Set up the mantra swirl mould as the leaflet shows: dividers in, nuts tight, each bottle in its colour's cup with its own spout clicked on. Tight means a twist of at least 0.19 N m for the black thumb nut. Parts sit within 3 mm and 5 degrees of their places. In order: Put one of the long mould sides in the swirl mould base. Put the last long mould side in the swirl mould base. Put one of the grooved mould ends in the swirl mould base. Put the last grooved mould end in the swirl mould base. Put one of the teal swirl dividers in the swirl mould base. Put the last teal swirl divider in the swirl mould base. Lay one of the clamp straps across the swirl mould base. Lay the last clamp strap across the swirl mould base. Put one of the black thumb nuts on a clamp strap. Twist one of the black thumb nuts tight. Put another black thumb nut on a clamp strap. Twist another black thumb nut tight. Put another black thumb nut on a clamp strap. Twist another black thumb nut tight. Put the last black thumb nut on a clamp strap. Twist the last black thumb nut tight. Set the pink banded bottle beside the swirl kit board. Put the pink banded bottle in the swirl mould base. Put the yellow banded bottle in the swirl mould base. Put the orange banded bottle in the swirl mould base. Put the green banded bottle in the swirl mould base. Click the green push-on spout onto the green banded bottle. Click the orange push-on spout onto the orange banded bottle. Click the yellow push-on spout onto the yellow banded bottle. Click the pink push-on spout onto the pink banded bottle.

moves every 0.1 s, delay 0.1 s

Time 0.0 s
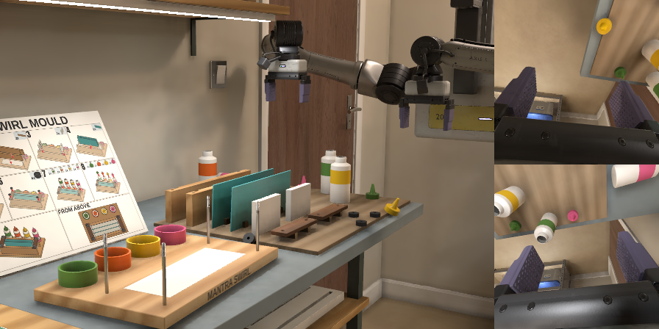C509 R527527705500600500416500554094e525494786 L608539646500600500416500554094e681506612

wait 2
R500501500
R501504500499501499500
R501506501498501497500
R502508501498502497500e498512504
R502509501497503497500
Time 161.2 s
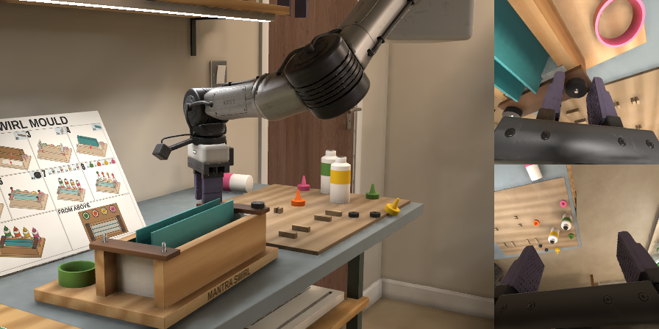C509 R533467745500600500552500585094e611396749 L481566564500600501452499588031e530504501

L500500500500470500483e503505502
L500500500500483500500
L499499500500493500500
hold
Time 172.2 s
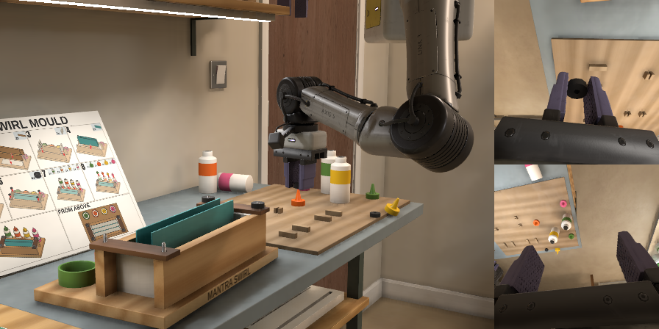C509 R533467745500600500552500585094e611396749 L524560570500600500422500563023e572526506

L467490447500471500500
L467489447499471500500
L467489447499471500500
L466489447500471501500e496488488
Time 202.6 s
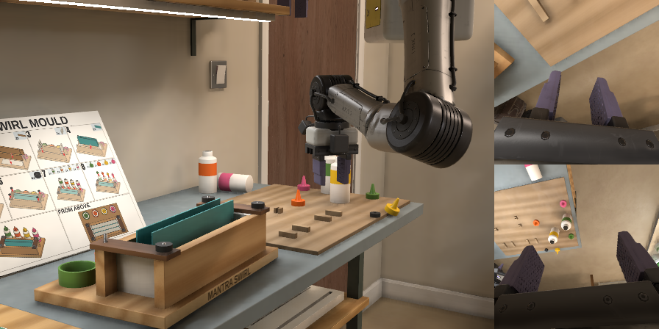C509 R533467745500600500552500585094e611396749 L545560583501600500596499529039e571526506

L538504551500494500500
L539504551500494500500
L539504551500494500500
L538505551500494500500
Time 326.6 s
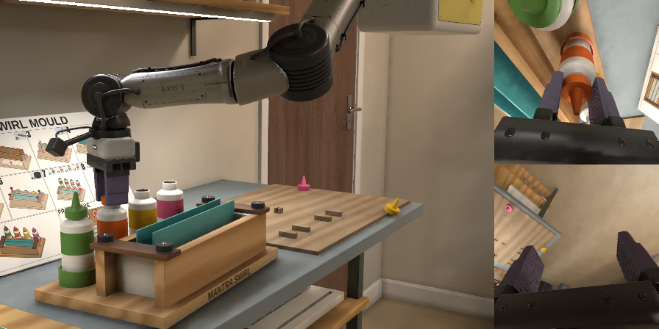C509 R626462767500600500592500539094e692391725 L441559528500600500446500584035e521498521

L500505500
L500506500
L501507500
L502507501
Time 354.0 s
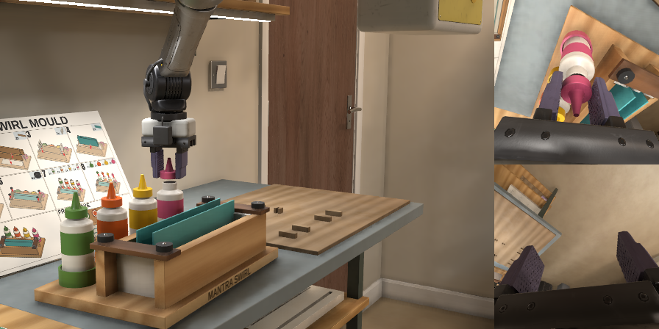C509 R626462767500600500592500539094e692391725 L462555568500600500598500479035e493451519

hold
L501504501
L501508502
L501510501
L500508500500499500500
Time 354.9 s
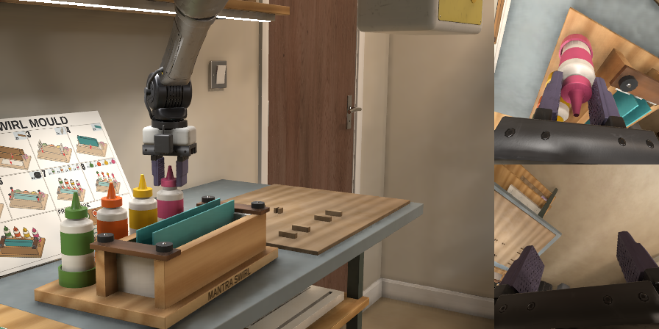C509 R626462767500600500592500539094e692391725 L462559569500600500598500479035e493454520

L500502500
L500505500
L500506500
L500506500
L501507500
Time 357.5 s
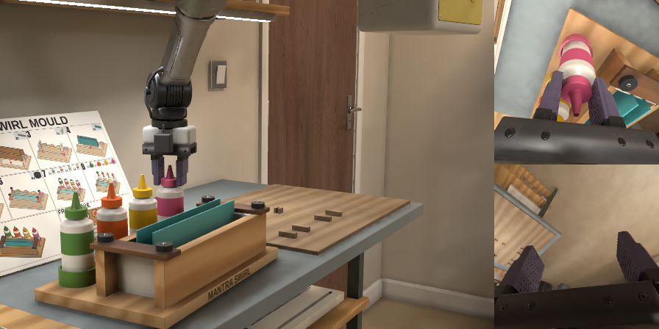C509 R626462767500600500592500539094e692391725 L462559569500600501598500479035e493454520

hold
L501501500
hold
hold
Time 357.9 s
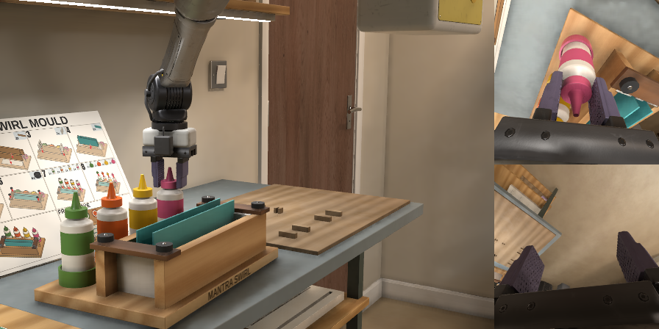C509 R626462767500600500592500539094e692391725 L462560569499600500598501479040e493455520

hold
hold
hold
L500496500
L500488500500500500540
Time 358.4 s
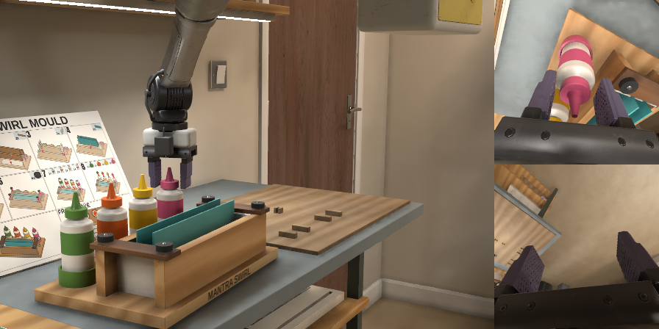C509 R626462767500600500592500539094e692391725 L462560569500600501598500479050e493455520

L504473501500500500540
L509459502500500500540
L518457504500500500540
L528460507500500499540
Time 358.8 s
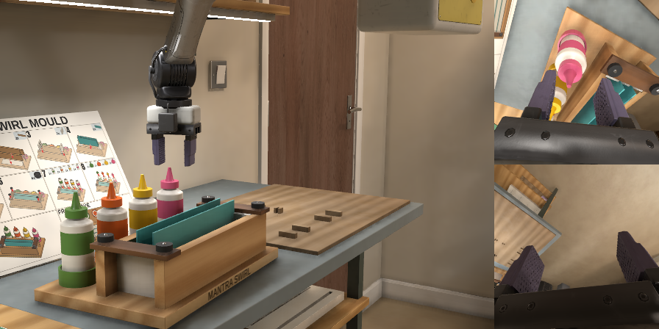C509 R626462767500600500592500539094e692391725 L465546569499600500598501479052e494445518

L535462508500500499537e511466495
L537462508
L536469508
L530480507
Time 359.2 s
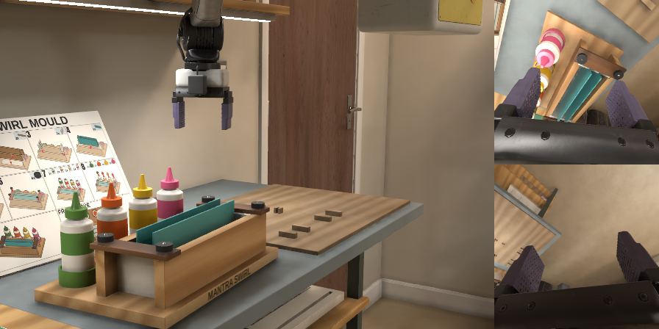C509 R626462767500600500592500539094e692391725 L480529573500600500598501479088e498429516

L518496504
L506508501
L501509501
L500504500
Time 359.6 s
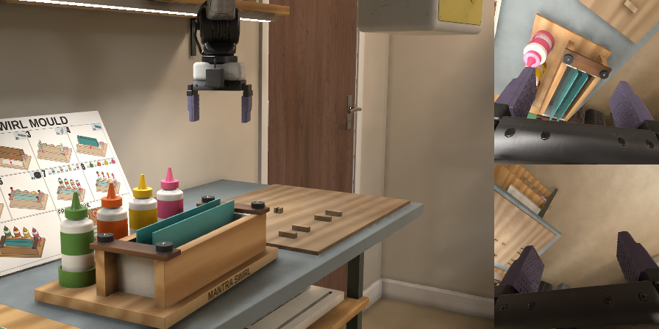C509 R626462767500600500592500539094e692391725 L486528574500600500598500479094e500426516

hold
hold
hold
hold
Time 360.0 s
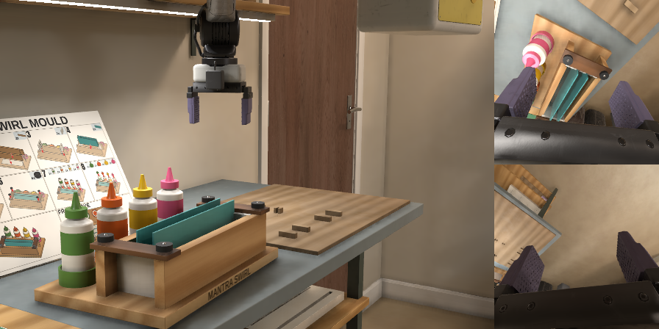C509 R626462767500600500592500539094e692391725 L486529574500600500598500479094e499427516

hold
hold
hold
hold
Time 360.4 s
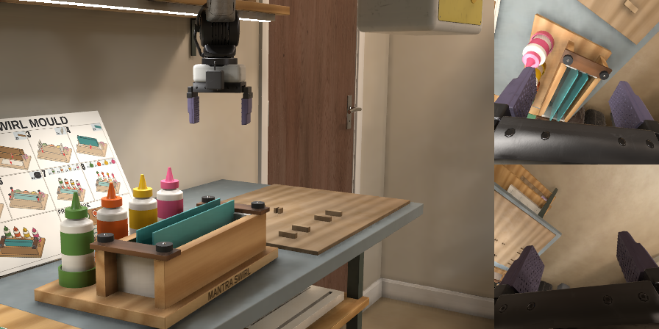C509 R626462767500600500592500539094e692391725 L486529574500600500598500479094e499427516

done
